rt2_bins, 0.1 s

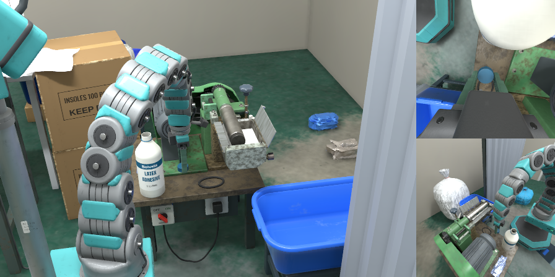R 474 -228 461, 1 0 -100, 100 9 1, 36. Camera -925 -144 1401, 85 -11 -51, -15 -99 -4

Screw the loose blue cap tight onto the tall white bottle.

0 130 124 145 128 126 136 254
